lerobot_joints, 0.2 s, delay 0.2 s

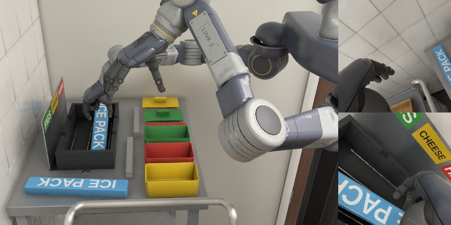R joints 48 82 -79 70 57 -75 28, 620 -349 104, -16 -14 -98, 98 -15 -14, 36, tips 15 12 125, 15 82 126, 7 43 74, -10 40 66, -22 39 59. L joints 14 107 -53 75 63 -110 51, 535 49 389, 0 0 -100, -100 0 0, 96, tips 15 12 123, 21 -106 124, 4 -106 125, -13 -107 122, -28 -104 102. Torso joints 574. Base. Camera 623 802 754, -19 -85 -49, -98 20 2
{"right_j1.pos": 47.5, "right_j2.pos": 81.6, "right_j3.pos": -79.5, "right_j4.pos": 69.9, "right_j5.pos": 57.0, "right_j6.pos": -75.3, "right_j7.pos": 27.7, "right_grip.pos": 38, "right_thumb_x.pos": 15.1, "right_thumb_y.pos": 11.6, "right_thumb_z.pos": 124.5, "right_index_x.pos": 15.3, "right_index_y.pos": 82.0, "right_index_z.pos": 126.0, "right_middle_x.pos": 6.6, "right_middle_y.pos": 43.2, "right_middle_z.pos": 73.9, "right_ring_x.pos": -9.8, "right_ring_y.pos": 40.1, "right_ring_z.pos": 65.9, "right_little_x.pos": -21.5, "right_little_y.pos": 39.1, "right_little_z.pos": 59.3, "left_j1.pos": 13.6, "left_j2.pos": 107.4, "left_j3.pos": -53.4, "left_j4.pos": 74.8, "left_j5.pos": 63.1, "left_j6.pos": -110.3, "left_j7.pos": 51.5, "left_grip.pos": 100, "left_thumb_x.pos": 15.1, "left_thumb_y.pos": 12.0, "left_thumb_z.pos": 123.1, "left_index_x.pos": 21.1, "left_index_y.pos": -105.7, "left_index_z.pos": 124.2, "left_middle_x.pos": 4.0, "left_middle_y.pos": -106.2, "left_middle_z.pos": 125.3, "left_ring_x.pos": -12.5, "left_ring_y.pos": -106.9, "left_ring_z.pos": 121.5, "left_little_x.pos": -28.1, "left_little_y.pos": -104.4, "left_little_z.pos": 102.2, "t1.pos": 573.7, "forward.pos": 0.0, "left.pos": 0.0, "turn_left.pos": 0.0}

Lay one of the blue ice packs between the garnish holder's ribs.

{"right_j1.pos": 46.8, "right_j2.pos": 81.9, "right_j3.pos": -81.1, "right_j4.pos": 71.0, "right_j5.pos": 54.3, "right_j6.pos": -76.0, "right_j7.pos": 28.9, "right_grip.pos": 38, "right_thumb_x.pos": 15.2, "right_thumb_y.pos": 11.6, "right_thumb_z.pos": 124.5, "right_index_x.pos": 15.3, "right_index_y.pos": 82.2, "right_index_z.pos": 126.0, "right_middle_x.pos": 6.6, "right_middle_y.pos": 43.2, "right_middle_z.pos": 74.0, "right_ring_x.pos": -10.0, "right_ring_y.pos": 40.3, "right_ring_z.pos": 65.8, "right_little_x.pos": -21.0, "right_little_y.pos": 39.0, "right_little_z.pos": 59.1, "left_j1.pos": 13.6, "left_j2.pos": 107.5, "left_j3.pos": -53.4, "left_j4.pos": 74.8, "left_j5.pos": 63.1, "left_j6.pos": -110.3, "left_j7.pos": 51.5, "left_grip.pos": 100, "left_thumb_x.pos": 15.1, "left_thumb_y.pos": 12.0, "left_thumb_z.pos": 123.1, "left_index_x.pos": 21.1, "left_index_y.pos": -105.7, "left_index_z.pos": 124.2, "left_middle_x.pos": 4.0, "left_middle_y.pos": -106.2, "left_middle_z.pos": 125.3, "left_ring_x.pos": -12.5, "left_ring_y.pos": -106.9, "left_ring_z.pos": 121.5, "left_little_x.pos": -28.1, "left_little_y.pos": -104.4, "left_little_z.pos": 102.2, "t1.pos": 573.8, "forward.pos": 0.0, "left.pos": 0.0, "turn_left.pos": 0.0}
